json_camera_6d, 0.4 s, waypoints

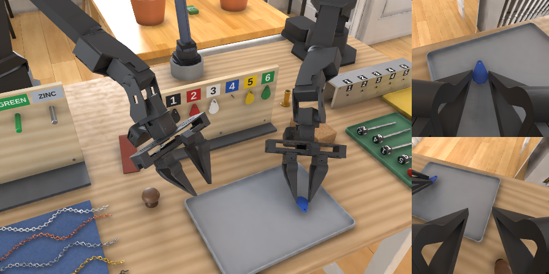R -13 81 621, 48 86 17, -67 49 -56, 35. L 185 112 690, -8 99 -9, -100 -8 1, 23. Camera 558, 1 -77 -64
{"right": {"position": [-0.013, 0.081, 0.621], "rotation": [0.566, -0.151, -0.810, -0.672, 0.486, -0.560], "gripper": 0.035}, "left": {"position": [0.185, 0.112, 0.690], "rotation": [-0.002, -0.088, -0.996, -0.997, -0.081, 0.009], "gripper": 0.023}}

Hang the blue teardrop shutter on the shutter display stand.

{"right": {"position": [-0.013, 0.081, 0.621], "rotation": [0.566, -0.153, -0.810, -0.671, 0.486, -0.560], "gripper": 0.035}, "left": {"position": [0.130, 0.075, 0.684], "rotation": [0.228, -0.232, -0.946, -0.911, -0.394, -0.123], "gripper": 0.020}}
